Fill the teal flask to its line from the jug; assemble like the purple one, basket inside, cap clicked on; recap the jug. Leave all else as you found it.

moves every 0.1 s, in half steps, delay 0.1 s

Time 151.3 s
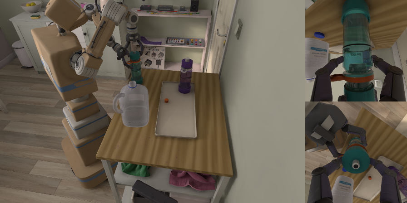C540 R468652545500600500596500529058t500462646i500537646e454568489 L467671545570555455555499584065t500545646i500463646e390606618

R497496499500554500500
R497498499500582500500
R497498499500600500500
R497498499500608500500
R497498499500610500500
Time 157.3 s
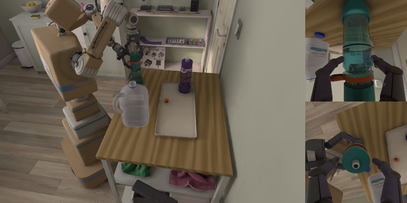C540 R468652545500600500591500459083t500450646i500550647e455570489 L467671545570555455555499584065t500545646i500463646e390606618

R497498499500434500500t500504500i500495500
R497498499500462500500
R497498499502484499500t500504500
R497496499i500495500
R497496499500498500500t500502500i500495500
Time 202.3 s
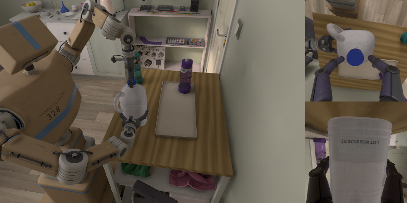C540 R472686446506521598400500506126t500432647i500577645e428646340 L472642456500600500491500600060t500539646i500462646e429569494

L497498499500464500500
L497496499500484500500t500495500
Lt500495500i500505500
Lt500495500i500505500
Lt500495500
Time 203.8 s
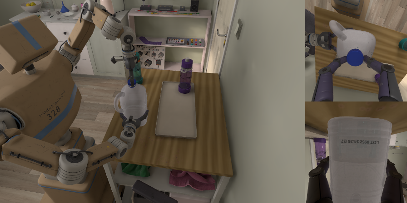C540 R472686446506521598400500506126t500432647i500577645e428646340 L472642456500600500494500600035t500524645i500472646e429569494

L495498494500610500500e496498488
L495498494500616500500e503502492
L495498494500618500500e504502494
L493498495499620498500e502502495
L491498496499618498500e503504496
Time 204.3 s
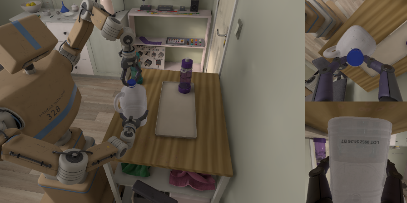C540 R472686446506521598400500506126t500432647i500577645e428646340 L472642455500600500582500557035t500524645i500472646e428568493

L489498497500618500500e503502496
L490498498500616500500e503500496
L490498498500616500500e504502498
L489498501500618500500e504502498
L490498503500620500500e503502501
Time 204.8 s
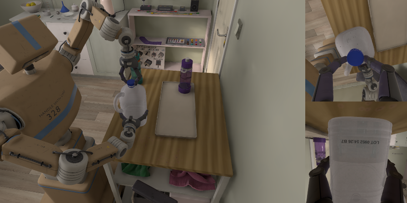C540 R472686446506521598400500506126t500433647i500577645e428646340 L471642454500600500588500453035t500524645i500473646e427568494

Ri500457508 L491498505500616500500e502502499
L491498505500598500500e503502501
L493498504500574500500e504504500
L494498505500552500500
L496498505500538500500
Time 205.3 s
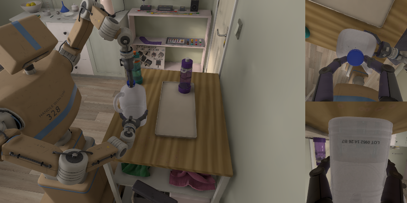C540 R472686446506521598400500506126t500434647i500578644e428646340 L470642455500600500519500402035t500524645i500473646e427568495

L496498505500532500500
L496498505501532502500e507506496
L496498505501532502500
L496498505500530500500
L495498507500530500500e504504500
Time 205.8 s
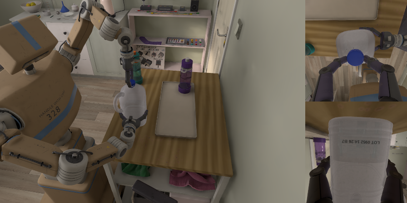C540 R472686446506521598400500506126t500434647i500578644e428646340 L470642455500600500488500401035t500524645i500473646e427568495

L495498507500532500500e509506500
L496498506500532500500e505504497
L497498504500532500500
L496498505500532500500
R498496501 L496498502500490500500
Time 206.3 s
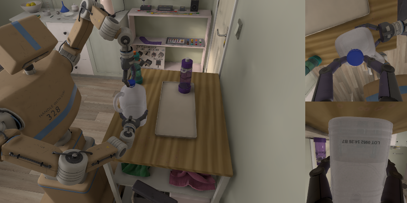C540 R472686446507521598400500507126t500434647i500578644e428646340 L469642455500600500460500408035t500524645i500473646e427568496

R496496502
hold
hold
hold
R497496499t500517503i500476507 L501496502t500481493i500528489
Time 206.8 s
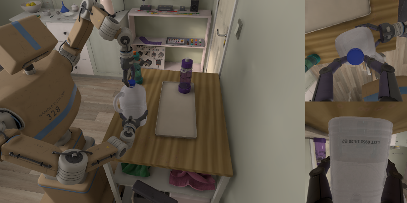C540 R471686446506521598400500506126t500434647i500578644e428646340 L469642455500600500467500406034t500524645i500473646e427568496

Rt500502500i500498501 L501494502t500498500i500503500
Rt500498500i500502499 Lt500502500i500498500
Rt500497500i500504498 Lt500503500i500496500
Rt500487496i500507494 Lt500507500i500492500
Rt500476487i500517487 Lt500508499
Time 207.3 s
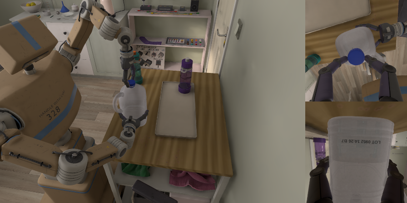C540 R471686446506521598400500506126t500429647i500583642e428646340 L469642455500600500467500406042t500530646i500471646e427568496

Rt500479487i500516488 Lt500508499i500495500
R498498496t500495497i500502498 L497496499t500506500i500495500
R496496488t500493493i500507495 L497486499t500508500i500492500
R496494479t500492493i500507496 L496474500i500492500
R500488464502500499500i500506496 L496456500t500504500
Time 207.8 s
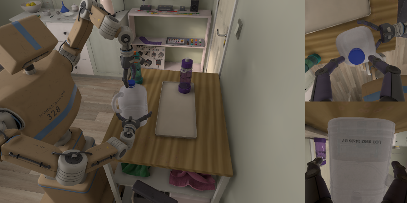C540 R472686444506521598400500506126t500408635i500595633e428646339 L470640456500600500467499406063t500541646i500461646e427567495

R502482452 L497440499
R498478445 L496430497
R494476445 L496428497
R489474456i500502499 L496438500
R486476473 L496456502e493508443
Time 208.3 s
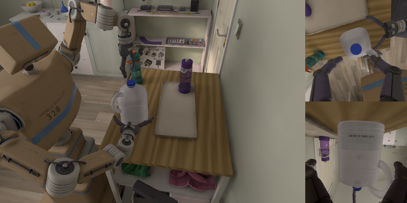C540 R471681431507520598400500507126t500401628i500598631e425643329 L469624455500600499467499406070t500543646i500457646e418563486

R492484488 L497478504e507514456
R496494497498500501500 Le509510478
hold
hold
hold
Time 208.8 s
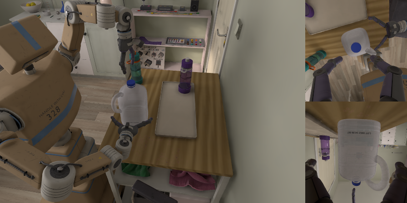C540 R470679428506521598400500507126t500401628i500600630e424640325 L470620455500600500467500406070t500543646i500457646e417563479

hold
hold
hold
hold
L496498500
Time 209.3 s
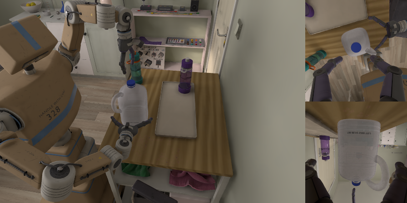C540 R470679428506521598400500507126t500401628i500600630e424640325 L469620455500600500467500406070t500543646i500457646e417563478

hold
hold
hold
hold
hold
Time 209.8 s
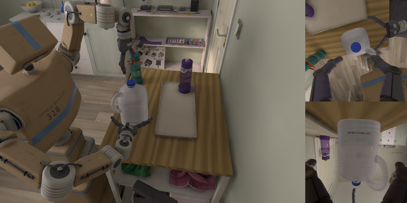C540 R470679428506521598400500507126t500401628i500600630e424640325 L469620455500600500467500406070t500543646i500457646e417563478

hold
hold
hold
hold
hold
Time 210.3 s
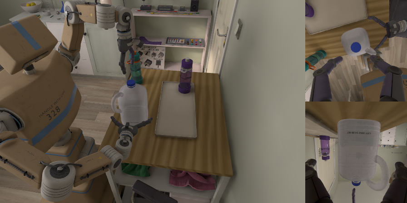C540 R470679428506521598400500507126t500401628i500600630e424640325 L469620455500600500467500406070t500543646i500457646e417563478

done
